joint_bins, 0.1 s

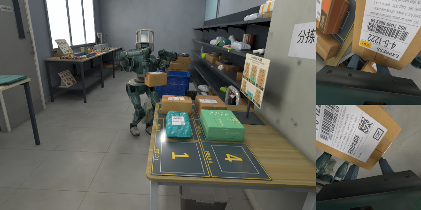R joints 116 28 -101 66 110 -103 -6, 544 -196 935, -3 -3 -100, 69 -72 0, 54. L joints 109 -3 -92 49 88 -89 -38, 608 -24 928, 37 4 -93, -93 0 -37, 43. Torso joints 186. Base. Camera 2254 -897 1307, -85 41 -34, 43 90 3

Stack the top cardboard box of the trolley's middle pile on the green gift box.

128 127 128 127 128 128 128 114 128 128 128 128 128 128 128 101 128 127 121 121
